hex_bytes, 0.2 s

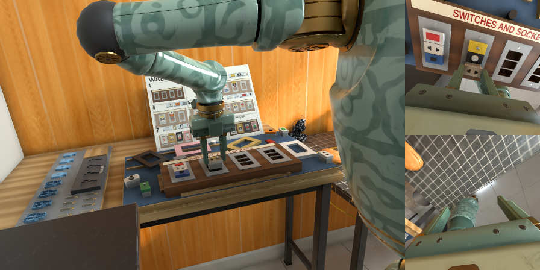R 693 294 825, 0 100 0, 99 0 -12, 110. L 5 319 688, 0 100 0, 97 0 23, 38. Base. Camera 408, -3 34 94, 100 8 0

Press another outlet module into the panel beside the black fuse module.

8008008008008008000007F77F783E800800800C1F800800800
